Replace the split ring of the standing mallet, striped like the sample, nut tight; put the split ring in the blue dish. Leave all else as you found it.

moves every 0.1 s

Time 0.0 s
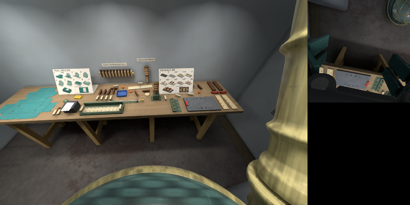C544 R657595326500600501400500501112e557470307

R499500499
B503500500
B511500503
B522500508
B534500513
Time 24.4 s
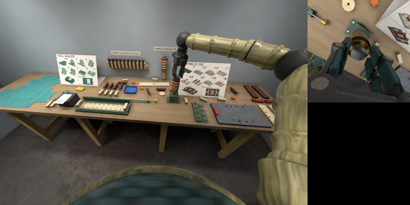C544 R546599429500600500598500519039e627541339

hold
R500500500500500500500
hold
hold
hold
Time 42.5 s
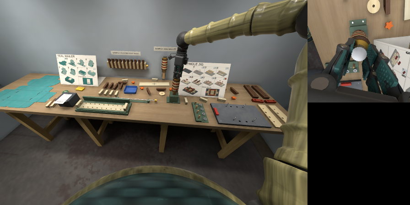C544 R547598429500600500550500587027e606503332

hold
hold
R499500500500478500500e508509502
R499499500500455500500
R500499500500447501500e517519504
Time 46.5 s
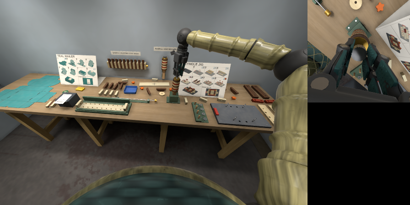C544 R547595427500600500591500542027e628541338

R513501461500503500500e529501478
R515506456500505500500e531503476
R514516457499509500500
R512525460499512500500
R510533468499515500500
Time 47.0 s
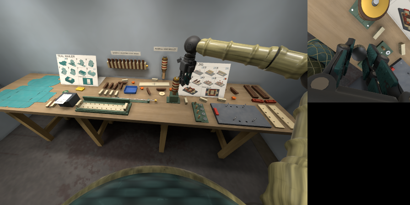C544 R554601405500600501595499530027e644543325

R507538476499517501500e517516488
R505540483499518500500e511517494
R503541489499517500500e508517497
R502541492500517500500e505515499
R502542492500518500500e504516500
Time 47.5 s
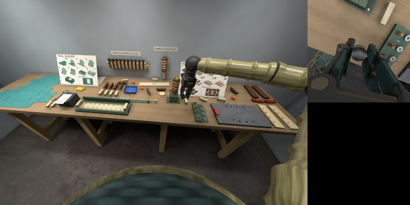C544 R557621397500600500600500501027e650551322

R501540493500518500500e504516500
R501541494500517500500
R501541494500517500500
R501540493500517500500e502516501
R501536494500514500500e502516501
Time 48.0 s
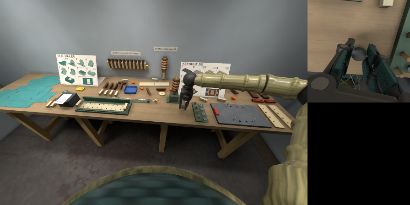C544 R558646393500600499594499465027e651560323

R501531496500511500500e500513502
R501522498501506500500e499509502
R500514499501502500500
R499505499
R499501499500500500519
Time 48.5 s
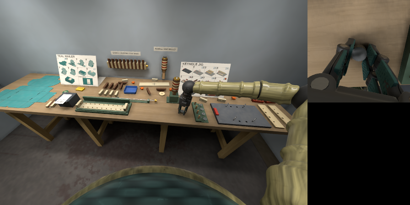C544 R559658392500600500589500455027e651564324

hold
hold
hold
R500500500
hold
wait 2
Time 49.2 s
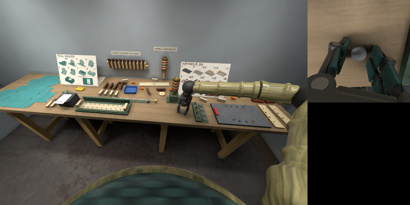C544 R559658392500600500589500455046e651564323

R499486500
R498471501501500499538
R493461503506500497500e498483499
R487458506511500495500e496482501
R484463509514500493500
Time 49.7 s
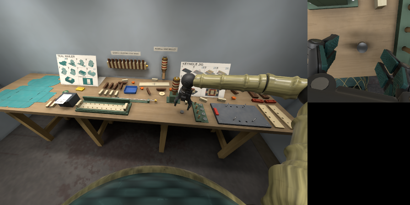C544 R556643393504600509589500455085e650557323

R482470510516500492500
R482475510516500492500
R482475510516500492500e485484511
R483475510516500492500e483485512
R483475510516500492500e480484513
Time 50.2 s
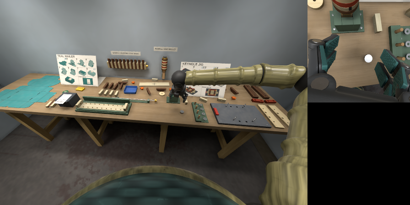C544 R547628399519591537589500455084e642547329

R482475510517500492500e479483513
R482475510517500492500e477483513
R484477511516500492500e477484513
R488478514516500492500e478486512
R494482519516500492500e480491511
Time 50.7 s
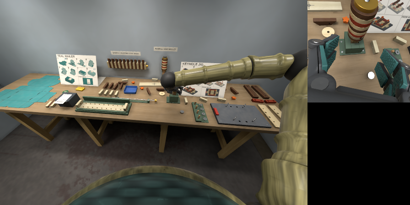C544 R538614406532569565589500455084e630538336

R499486522516500492500e484494509
R504491523513500494500e489497506
R506496520510500495500e495501504
R505499511e498501502
R502500504502500499500
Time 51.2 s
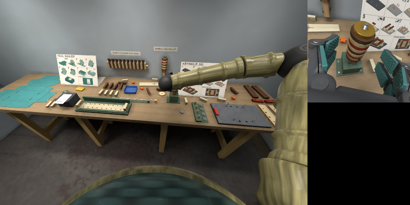C544 R540610416538554575589500455084e625537339

hold
hold
R503506507500500500492
R507513515
R510519522e502513503
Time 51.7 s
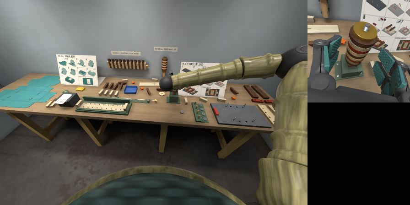C544 R542614420538553576589500455076e625538339

R511521525e501515504
R511517523e501512503
R508510518e502506501
R504505509e502504500
hold
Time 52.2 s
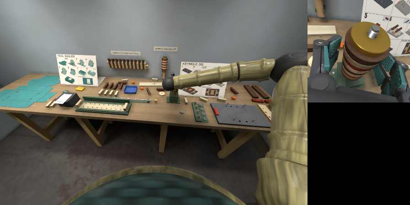C544 R547621430538553576589500455076e625543341

hold
hold
R500499500500500500460
R500499500500500500460
R499500500500500500460
R499500500500500500460
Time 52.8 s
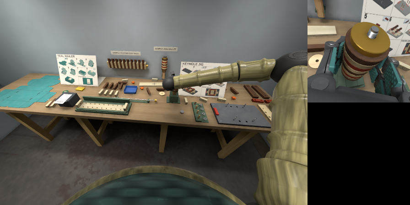C544 R547620430538553576589500455054e626543341

R500501500500500500490
R500501500500500500490
R500497500500500500490
R500491500
R499481500
R499473499e503488494
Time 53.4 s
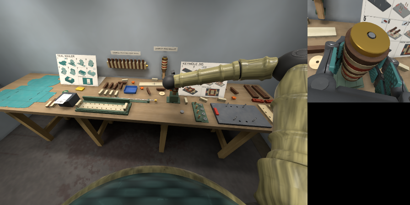C544 R547618430538553576589500455054e626540339

R499469499e504487493
R499468499e503486493
R500468499e502486493
R500468500e503486492
R499471500e502487493
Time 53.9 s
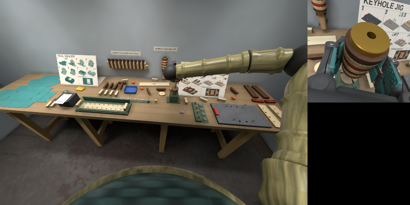C544 R547600430538553576589500455054e628533335

R499473499e501488494
R500481499
hold
hold
R499500500
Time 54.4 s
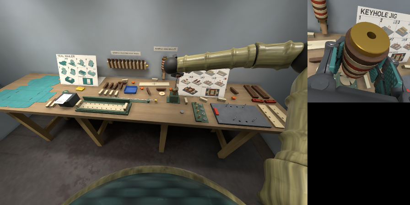C544 R547592429538553576589500455054e628530333

hold
hold
R495499490
R490499480
R485499469e497496500
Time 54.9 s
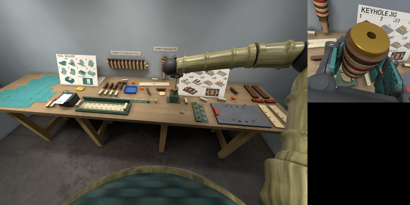C544 R545592427538553576589500455054e627528333

R482500462e496497502
R479506458e492497505
R479514457e488500508
R481526462e487507512
R485537470e486512515
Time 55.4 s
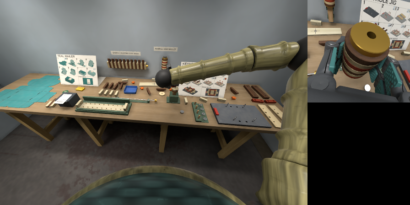C544 R535596406538553576590500455054e623529337

R490545480e486520517
R493550488e488525518
R496551493e489527517
R497551495e489529516
R498551495e491529514
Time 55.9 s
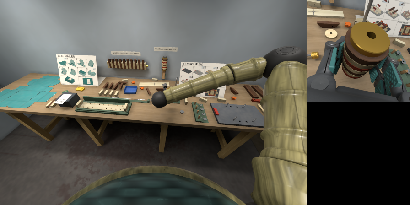C544 R531626398538553576589500455054e616542346

R498550495e489527513
R497547495e478512514
R498542496
R497532497
R499525497
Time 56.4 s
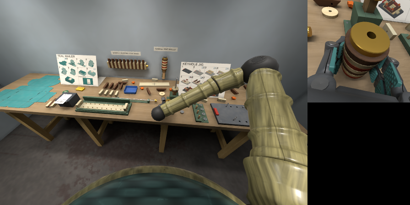C544 R530650396538553576589500455054e608552353

R500517498
R500510499e501510501
R499504499e503507500
R500501500500500500518e502502500
Re501500500
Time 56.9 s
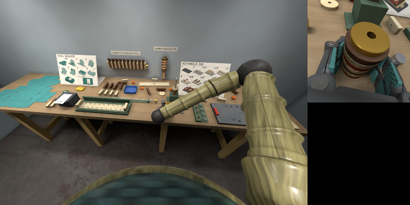C544 R530655395538553576589500455060e606556354

hold
hold
hold
hold
R500485500500500500510
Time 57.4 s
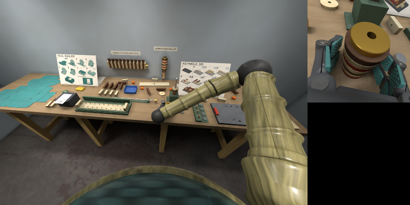C544 R530655395538553576589500455072e606556354

R500470500
R499457499e511472490
R500451500e514470487
R502448504499500500500e515466484
R504450509498500501500e517469482
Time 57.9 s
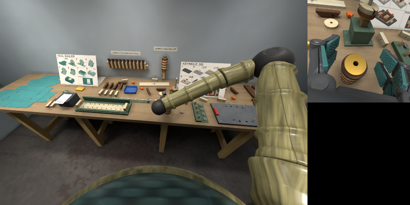C544 R530632396538554576590500456082e612541348

R509457520495500502500e522476480
R515466532493500503500e525482479
R519475540491500505500e524490481
R519481541490500505500e521496485
R516485535492500504500e515498489
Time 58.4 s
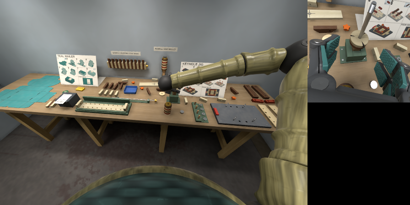C544 R538615413534566567589500455082e624532338

R512489526494500503500e510500493
R506494514
hold
hold
hold
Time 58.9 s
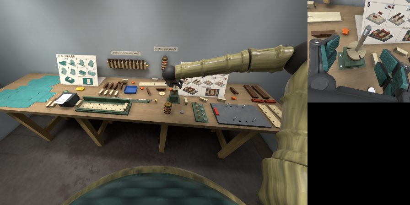C544 R542612420532571563589500455082e626532336

hold
hold
hold
R500501500
hold
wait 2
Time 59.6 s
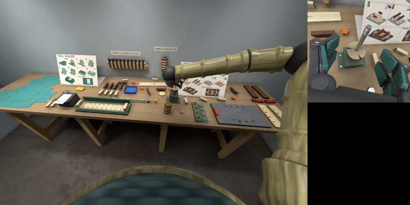C544 R542613420532571563589500455082e626532336

R502506506500500500492
R505514512
R508521517
R509523520e500515506
R509518519e501514505
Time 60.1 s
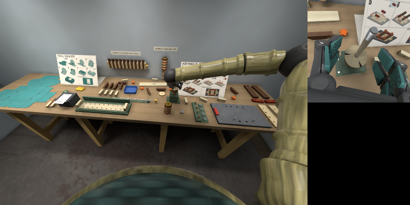C544 R545621427532571563589500455074e626537338

R507511515e501509503
R503504508
hold
hold
R500499499500500500460
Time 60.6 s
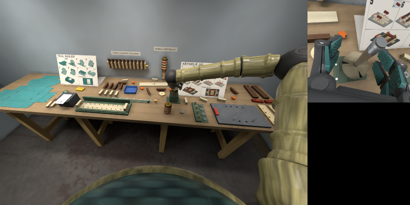C544 R547624431532571563589500455074e626539339

R500500500500500500460
R500500500500500500460
R499500500500500500460
R499500500500500500490
R500500500500500500490
R500500499500500500490
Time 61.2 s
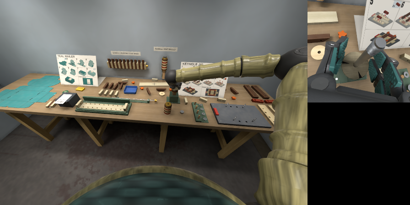C544 R547624431532571563589500455053e626539339

hold
hold
hold
hold
R499489500
R499478500e502490495
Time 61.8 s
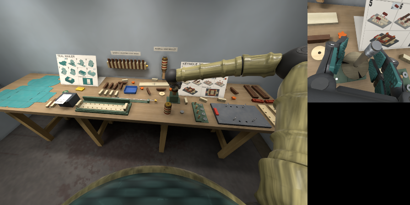C544 R547621431532571563589500455053e626538338

R499465500e504486492
R500458500e504482490
R500455500e503479489
R499455500e503480489
R497455501e500480491
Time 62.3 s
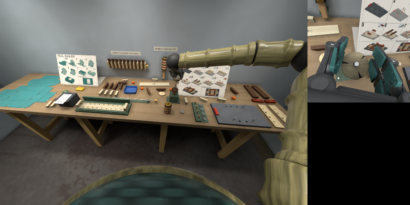C544 R547598431531571563589500455053e627529333

R492459502500499500500e495482495
R475472508500498500500e481486506
R458487514500497500500e467492518
R448496518500496499500e460496523
R447500518500495500500e459499523
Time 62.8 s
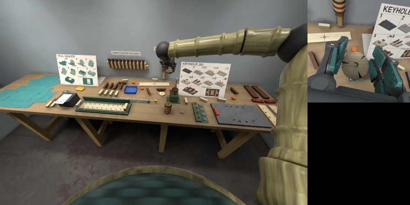C544 R529588438529571564592499460053e615522338

R448500517501495500500e459502522
R448499517501495500500e458503520
R447501517501495500500e457504519
R447504517500495501500e457506518
R448507517500496501500e457508517
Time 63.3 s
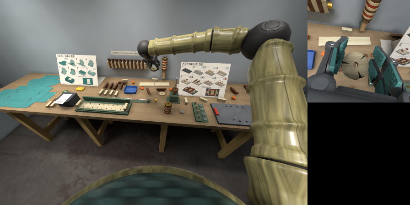C544 R503588447524571566594499467053e592524350

R450512517501496500500e458512516
R451519516501495500500e459517516
R453524516501495501500e460518514
R457530515501496501500e461521513
R460534513501496500500e464525512
